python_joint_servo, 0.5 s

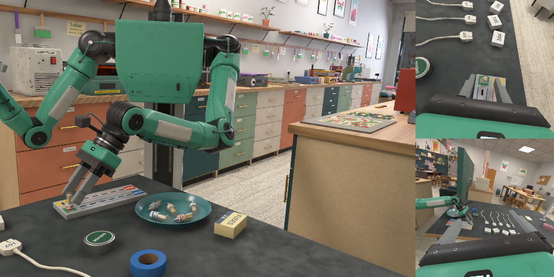R joints 12 31 39 117 -84 81 -55, 516 -429 328, 72 69 -7, 66 -65 36, 110. L joints 46 -4 -41 70 -146 69 -8, 726 -124 48, 39 -49 -78, -77 -64 1, 45. Torso joints 583. Camera 1452 142 351, -97 4 -22, 3 100 5
right.servo_j([0.207, 0.541, 0.681, 2.046, -1.458, 1.410, -0.965])
right.gripper.move(0.110)
left.servo_j([0.808, -0.065, -0.715, 1.219, -2.554, 1.209, -0.147])
left.gripper.move(0.045)
torso.move(0.583)

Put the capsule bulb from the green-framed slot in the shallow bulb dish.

left.servo_j([0.810, -0.072, -0.718, 1.195, -2.556, 1.189, -0.153])
